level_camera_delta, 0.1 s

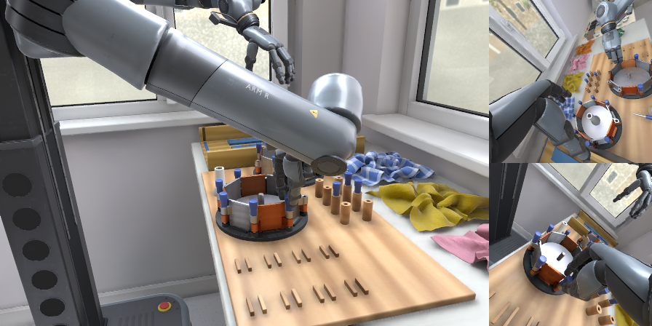R 73 272 571, -2 100 8, -24 -8 97, 11, tips 16 33 124, 25 62 125, 6 59 125, -14 43 56. L 51 93 923, 1 100 0, -81 1 59, 96, tips 17 13 122, 29 -106 123, 6 -107 125, -18 -107 121. Base. Camera 368, -1 34 94, 100 4 0

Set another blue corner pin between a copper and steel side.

R500491500500500500510t500493500i501506500m500508500r500499504 L500500500t500500500
